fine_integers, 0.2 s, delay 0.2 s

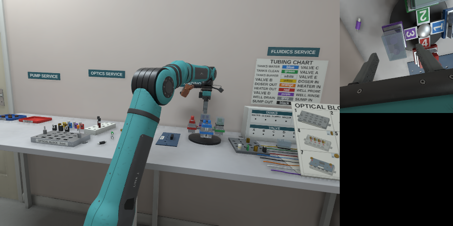R 670 -496 163, 0 0 -100, -95 30 0, 75. Base. Camera -320 -126 312, 97 -15 -17, -14 -99 5
66999,-49644,16328,18568,-25319,-4,7501,0,0,0

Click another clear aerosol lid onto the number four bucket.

66096,-38898,16800,17076,-26334,-19,7501,2,6,-1
